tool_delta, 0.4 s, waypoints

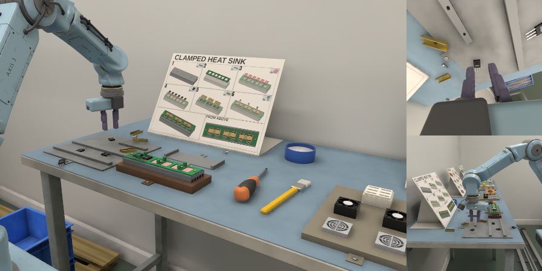R -273 281 1058, 0 100 0, -78 0 -63, 24. Base. Camera 335, 0 28 96, 100 -2 0

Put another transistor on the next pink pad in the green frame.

R484497507500500515500 B500499500
